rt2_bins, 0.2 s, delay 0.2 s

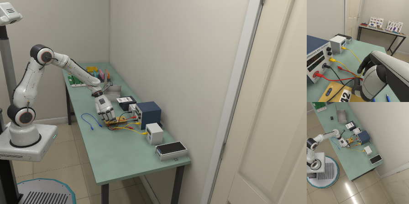R 547 283 69, 38 15 -91, 36 -93 0, 7, tips 25 47 154, 25 88 157, 9 62 105, -14 57 94, -30 55 85. Base. Camera 762 -1201 962, 3 90 -44, 100 1 9

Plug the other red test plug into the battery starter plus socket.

0 128 128 120 128 128 128 243 128 128 128 128 128 128 128 128 128 128 128 128 128 128 128 128 128 128
